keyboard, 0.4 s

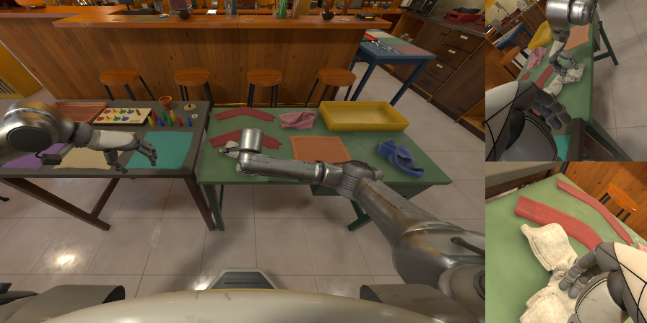R 10 568 474, 0 100 -8, -1 8 100, 44, tips 14 22 134, 25 83 136, 7 80 135, -12 81 131. L -341 416 329, 0 100 0, -87 0 -50, 69, tips 12 -8 134, 25 -94 135, 7 -93 135, -11 -94 131. Base. Head 0 50. Camera 1415, 0 77 64, 100 0 0

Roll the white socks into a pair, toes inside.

R> r17 s4 i9 z6 thumb 0 -4 0 index -1 1 0 middle 0 3 0 ring 0 3 0
